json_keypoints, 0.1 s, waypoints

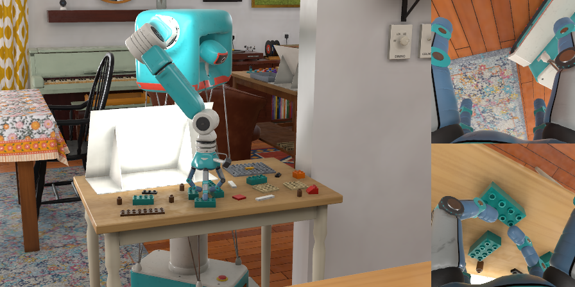R 339 -567 787, -1 0 -100, -92 -40 1, 20, tips 0 -17 111, 96 0 108, 0 17 111, -94 0 111. L -131 349 477, 7 -3 -100, 97 -22 8, 126, tips 0 73 123, 73 0 123, 0 -73 123, -73 0 123. Base. Camera 1049 -2120 1339, -39 89 -23, 92 40 0
{"right": {"points": [340.4, -566.8, 906.8, 357.8, -558.6, 786.6, 320.9, -574.8, 787.0], "thumb": [0.0, -16.9, 111.1], "index": [96.0, 0.0, 108.3], "middle": [0.0, 16.8, 111.4], "ring": [-93.7, 0.0, 110.8]}, "left": {"points": [-139.5, 352.7, 596.3, -60.0, 332.9, 482.2, -202.0, 365.1, 471.1], "thumb": [0.0, 72.7, 123.1], "index": [72.8, 0.0, 123.1], "middle": [0.0, -72.8, 123.1], "ring": [-72.8, 0.0, 123.1]}, "base": [0.0, 0.0, 0.000]}

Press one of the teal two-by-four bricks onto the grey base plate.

{"right": {"points": [340.6, -566.7, 906.0, 358.0, -558.6, 785.9, 321.1, -574.8, 786.2], "thumb": [0.0, -16.8, 111.1], "index": [96.1, 0.0, 108.2], "middle": [0.0, 16.7, 111.4], "ring": [-96.2, 0.0, 108.3]}, "left": {"points": [-138.9, 353.4, 597.0, -59.9, 333.3, 482.6, -201.9, 365.9, 472.1]}, "base": [0.3, 0.0, -0.001]}
